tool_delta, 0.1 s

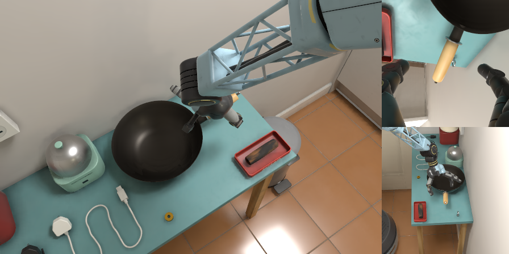R 15 737 490, 11 91 40, -77 -18 62, 120, tips 0 -75 176, 30 125 157, 0 68 178, -30 124 157. Base. Camera 894, -6 86 50, 100 7 0

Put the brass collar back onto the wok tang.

R506499492500503481484t500508500i500500500m500488500 B500500500
